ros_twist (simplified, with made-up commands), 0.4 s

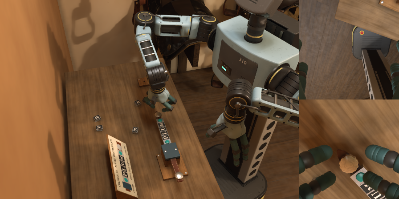R 384 -135 95, -18 -10 -98, -52 85 0, 33, tips 19 -25 111, 19 24 110, -19 24 111, -19 -24 111. L 400 261 269, 0 0 -100, 0 -100 0, 112, tips 19 66 131, 19 -66 131, -19 -66 131, -19 66 131. Base. Camera 924 654 1071, -38 -61 -70, -84 54 -1

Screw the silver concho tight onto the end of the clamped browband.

right_twist: {linear: {x: -0.035, y: 0.000, z: 0.141}, angular: {x: 0.00, y: 0.00, z: 0.00}}
right_gripper: {position: 0.112}
right_thumb: {thumb_x: 0.000, thumb_y: -0.081, thumb_z: 0.039}
right_index: {index_x: 0.000, index_y: 0.082, index_z: 0.035}
right_middle: {middle_x: 0.000, middle_y: 0.080, middle_z: 0.035}
right_ring: {ring_x: 0.000, ring_y: -0.080, ring_z: 0.035}
left_twist: {linear: {x: 0.000, y: 0.000, z: 0.000}, angular: {x: 0.00, y: 0.00, z: 0.00}}
left_gripper: {position: 0.112}
left_thumb: {thumb_x: 0.000, thumb_y: 0.000, thumb_z: 0.000}
left_index: {index_x: 0.000, index_y: 0.000, index_z: 0.000}
left_middle: {middle_x: 0.000, middle_y: 0.000, middle_z: 0.000}
left_ring: {ring_x: 0.000, ring_y: 0.000, ring_z: 0.000}
cmd_vel: {linear: {x: 0.000, y: 0.000}, angular: {z: 0.000}}
